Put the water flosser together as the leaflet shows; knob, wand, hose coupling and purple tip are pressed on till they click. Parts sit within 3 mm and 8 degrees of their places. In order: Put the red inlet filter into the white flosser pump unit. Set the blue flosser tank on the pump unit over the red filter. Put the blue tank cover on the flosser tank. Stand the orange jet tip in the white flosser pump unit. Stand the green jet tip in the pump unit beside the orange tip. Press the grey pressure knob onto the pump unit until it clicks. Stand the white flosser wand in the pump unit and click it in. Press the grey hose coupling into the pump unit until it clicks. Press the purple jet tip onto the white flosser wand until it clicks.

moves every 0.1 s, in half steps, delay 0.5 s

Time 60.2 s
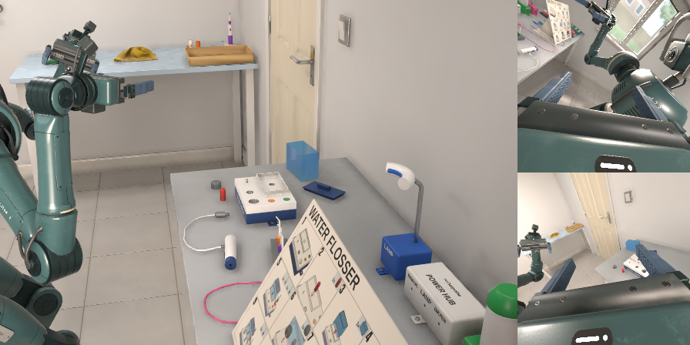C524 R433573532538513592592504462110e403640474 L374584615515513402410460481110e324640668

hold
B501500497
B505499488
B511498476
B516497464
B521496454
B525495445
B528494436
B531493429
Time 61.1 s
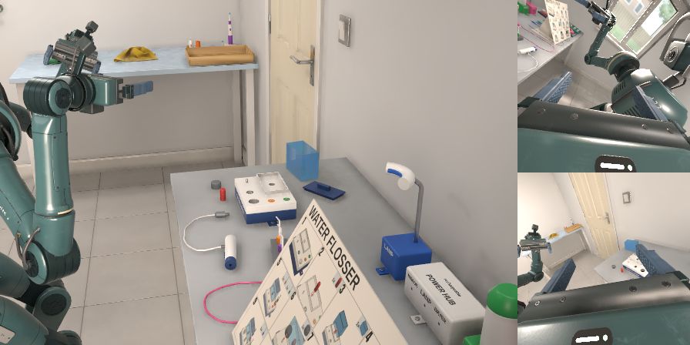C524 R433573530540513591591504459110e403640473 L377584614513513402410460483110e326640669

B533492424
B535491422
B535491420
B534492422
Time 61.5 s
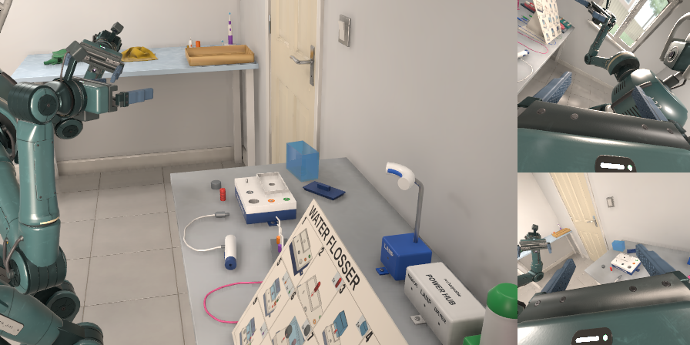C524 R437573515554513583583504445110e397640463 L396584606496513401408460498110e356640669

B533493424
B532493428
B529493435
B525494443
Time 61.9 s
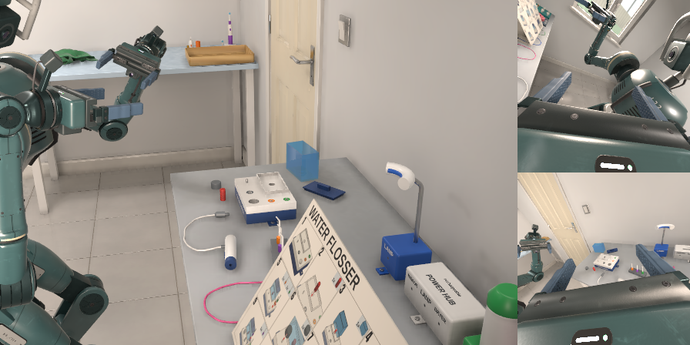C524 R438573495570513570570504429110e390640454 L416584593476513404410460517110e385640663

B520496452
B516497463
B512498474
B506499486
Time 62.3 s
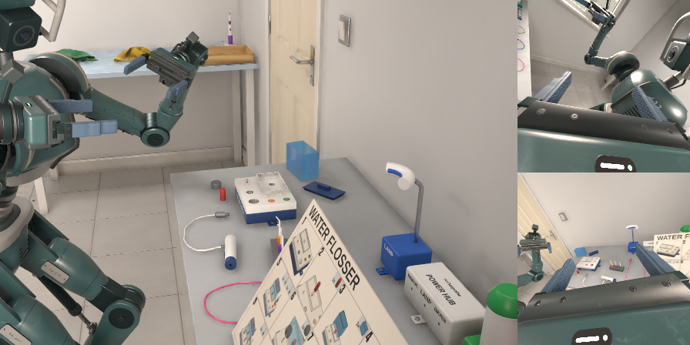C524 R435573474584513553553504415110e378640444 L435584574456513411416460536110e420640649

hold
hold
hold
hold
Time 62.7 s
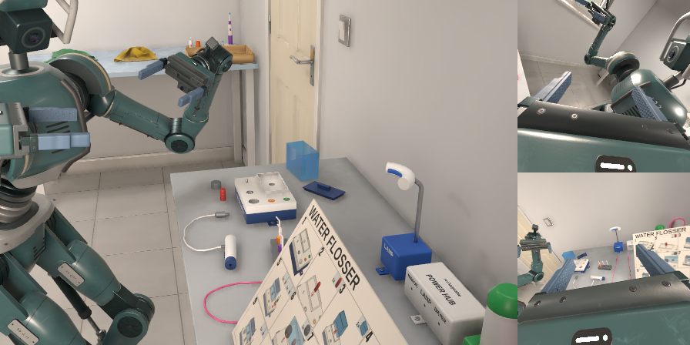C524 R430573460590513541541504409110e369640438 L444584560444513418422460547110e444640634

hold
hold
E507500
E529502
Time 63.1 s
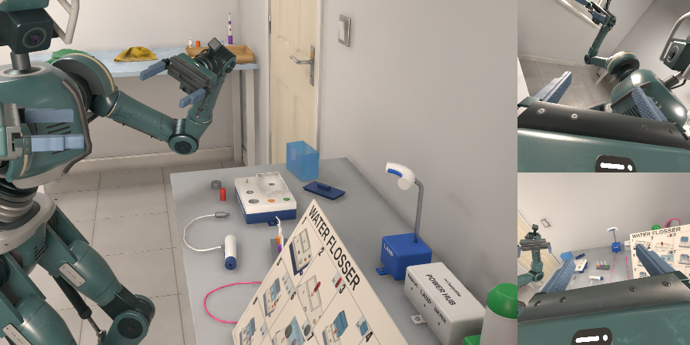C524 R429573460591513540540504409110e368640438 L444584560443513419422460548110e445640633

E561504
E595507
E622509
E639510
E642510
E630509
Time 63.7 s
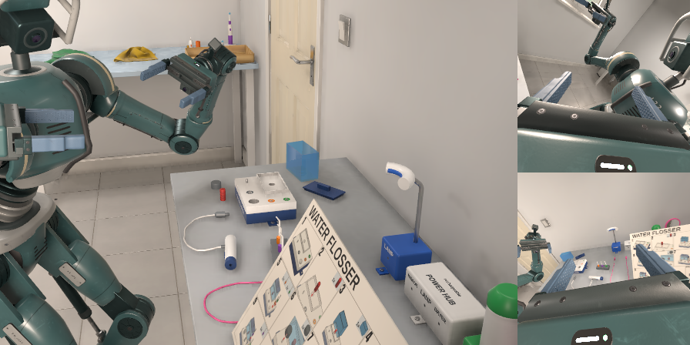C524 R430573460591513540540504408110e368640438 L444584560443513419422460548110e445640633

E605507
E571504
hold
hold
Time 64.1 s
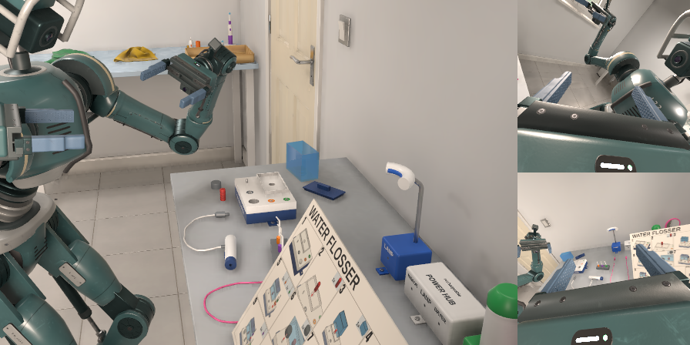C524 R430573460591513540540504408110e368640438 L444584560443513419422460548110e445640633

hold
hold
hold
hold
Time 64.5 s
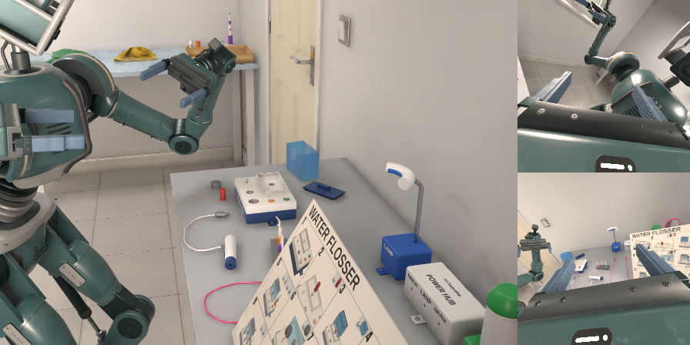C524 R430573460591513540540504408110e368640438 L444584560443513419422460548110e445640633

L501504502500500500460
L508520515503496497460
L517538528504490493460
L520548537510482488460
L523552540513476485460
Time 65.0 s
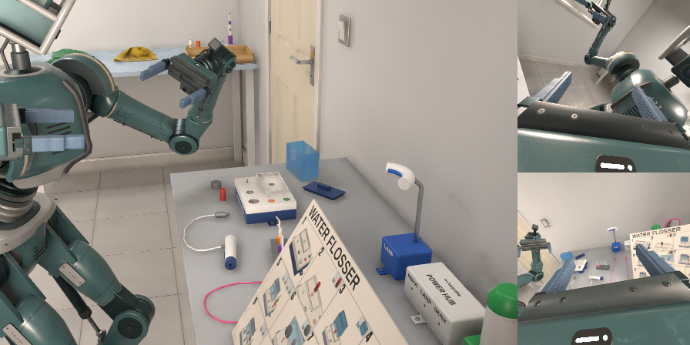C524 R430573460591513540540504408110e368640438 L444584560443513419422460548110e445640633

L523552540517472484460
L523550540520470483460
L521544540519470485466
L521542542521470487500
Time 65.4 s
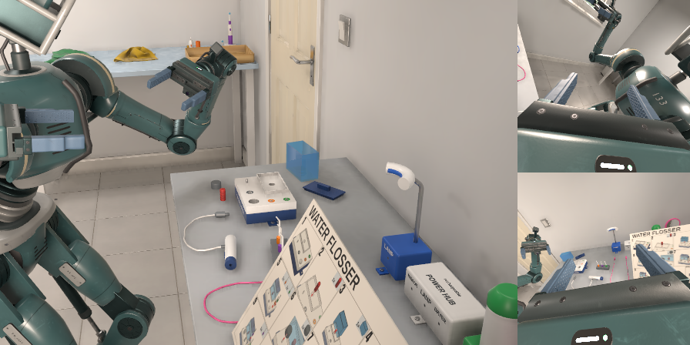C524 R430573460591513540540504409110e368640438 L447590563448516416418461543087e442641637

L520542544522472488500
L520540546522472490500e463494547
L518538545523470492500e462494543
L517538547523470492500
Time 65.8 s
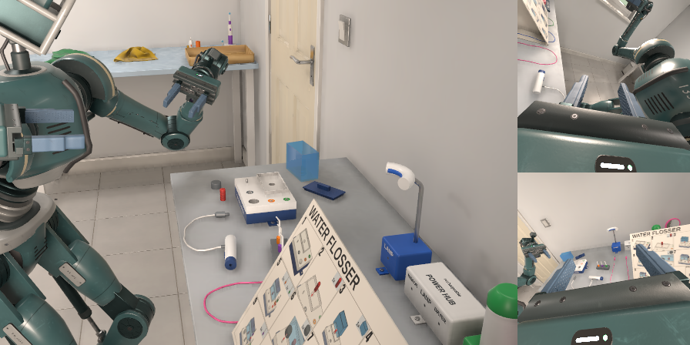C524 R429573460591513540540504409110e368640438 L452602573472534410407469517047e433643653

L517538549523470494500
L515540546524470497500
L516540544523470499500
L515542542523470499500
